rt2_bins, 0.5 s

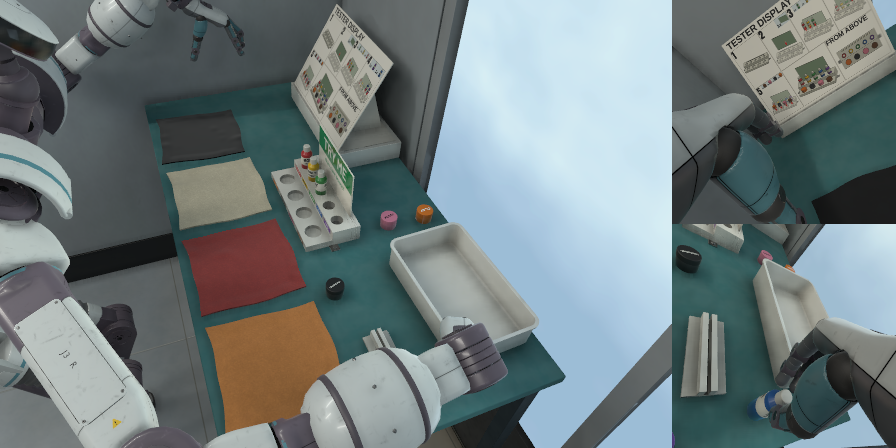R 768 -553 93, 9 -8 -99, 59 81 -1, 28, tips 22 34 153, 30 82 155, 6 83 154. L 584 572 239, 0 0 -100, -100 0 0, 119, tips 21 13 152, 30 -130 154, 6 -130 154. Base. Camera 347 -914 968, 29 65 -70, 93 -37 4

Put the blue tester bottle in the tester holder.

0 128 128 128 128 128 128 219 128 132 128 128 122 128 128 124 128 128 128 128 128 128 128 0 128 128 128 128 128 128 128 128 128 128 128 128
